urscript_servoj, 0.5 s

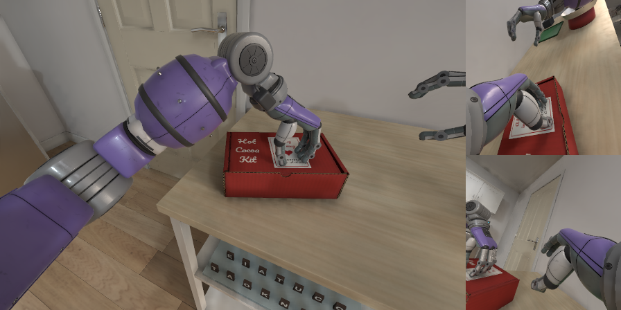R joints 91 75 -44 91 -22 36 121, 618 -289 943, 44 68 -58, 58 28 77, 62, tips 15 8 125, 21 85 125, 4 86 125, -13 86 122. L joints 112 14 -52 85 74 -83 -6, 579 -69 848, -3 -3 -100, -38 92 -2, 31, tips 15 -23 125, 21 -70 125, 4 -70 125, -13 -71 122. Torso joints 210. Base. Camera 230 12 1104, 80 11 -60, 13 -99 0
servoj([1.5935, 1.3134, -0.7726, 1.5858, -0.3850, 0.6221, 2.1201]) # right
rq_move(89) # right
set_thumb([0.015, 0.008, 0.125]) # right
set_index([0.021, 0.085, 0.125]) # right
set_middle([0.004, 0.086, 0.125]) # right
set_ring([-0.013, 0.086, 0.122]) # right
servoj([1.9548, 0.2409, -0.9065, 1.4875, 1.2982, -1.4489, -0.1003]) # left
rq_move(172) # left
set_thumb([0.015, -0.023, 0.125]) # left
set_index([0.021, -0.070, 0.125]) # left
set_middle([0.004, -0.070, 0.125]) # left
set_ring([-0.013, -0.071, 0.122]) # left
set_torso([0.210])
set_base([0.000, 0.000, 0.0000])

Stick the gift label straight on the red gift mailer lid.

servoj([1.5934, 1.3144, -0.7731, 1.5885, -0.3844, 0.6191, 2.1210]) # right
set_thumb([0.015, 0.008, 0.124]) # right
servoj([1.9928, 0.2348, -0.8869, 1.4764, 1.3203, -1.4832, -0.0920]) # left
rq_move(81) # left
set_thumb([0.015, -0.008, 0.124]) # left
set_index([0.021, -0.084, 0.125]) # left
set_middle([0.004, -0.089, 0.125]) # left
set_ring([-0.013, -0.086, 0.122]) # left
set_base([0.000, 0.000, -0.0004])
